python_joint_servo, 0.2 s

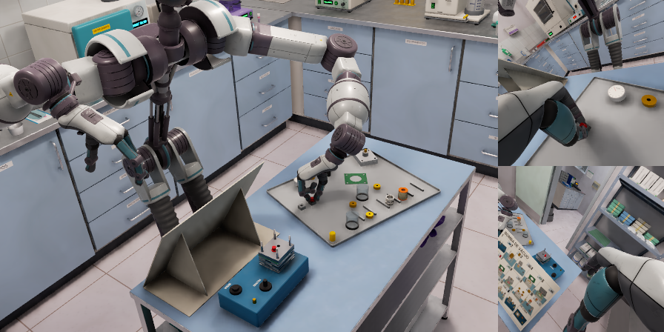R joints 106 106 -65 125 104 -72 1, 447 -499 465, -1 1 -100, 94 35 0, 119, tips 21 -14 152, 30 130 154, 6 130 155. L joints 85 50 -92 104 109 -71 -90, 518 155 36, 0 0 -100, 70 71 0, 0, tips 21 -44 153, 24 -72 155, 9 -54 90. Torso joints 510. Base. Camera 1390 -997 1075, -60 60 -53, 74 67 -8
right.servo_j([1.856, 1.849, -1.129, 2.179, 1.817, -1.248, 0.019])
right.gripper.move(0.119)
right.move_thumb(0.021, -0.014, 0.152)
right.move_index(0.030, 0.130, 0.154)
right.move_middle(0.006, 0.130, 0.155)
left.servo_j([1.492, 0.876, -1.606, 1.810, 1.902, -1.233, -1.573])
left.gripper.move(0.000)
left.move_thumb(0.021, -0.044, 0.153)
left.move_index(0.024, -0.072, 0.155)
left.move_middle(0.009, -0.054, 0.090)
torso.move(0.510)
base.move(0.000, 0.000, 0.000)

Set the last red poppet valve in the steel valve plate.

left.servo_j([1.493, 0.876, -1.606, 1.811, 1.902, -1.234, -1.572])
left.move_thumb(0.022, -0.051, 0.151)
left.move_index(0.025, -0.065, 0.153)
left.move_middle(0.009, -0.054, 0.086)
